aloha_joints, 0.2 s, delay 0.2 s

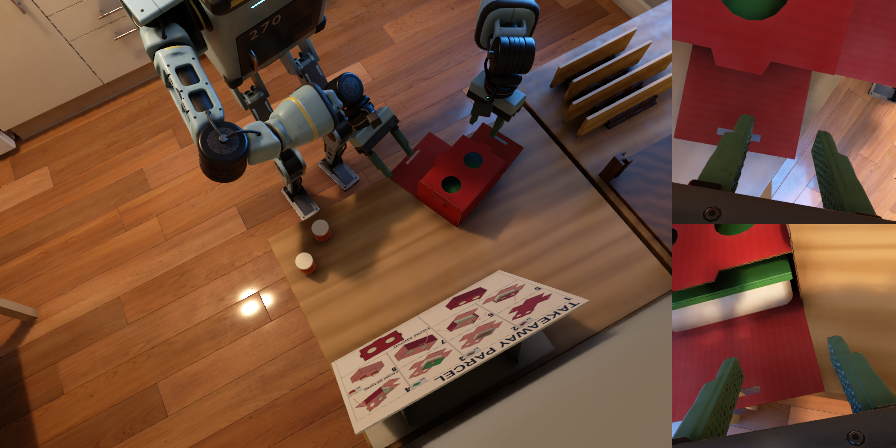R joints 105 17 -105 111 -156 80 99, 530 3 51, 76 12 -64, 15 -99 0, 67. L joints 98 33 -71 76 -100 92 -41, 598 209 75, 1 -13 -99, -99 -15 1, 47. Torso joints 433. Base. Camera 963 -375 1038, -37 16 -91, 61 79 -11
[1.717, 0.580, -1.231, 1.332, -1.744, 1.606, -0.712, 0.42, 1.829, 0.291, -1.827, 1.934, -2.717, 1.403, 1.727, 0.61, 0.433, 0.000, 0.000, 0.000]

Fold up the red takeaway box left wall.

[1.562, 0.733, -1.077, 1.227, -1.546, 1.415, -1.031, 0.42, 1.829, 0.292, -1.827, 1.934, -2.718, 1.401, 1.726, 0.61, 0.433, 0.000, 0.000, 0.000]
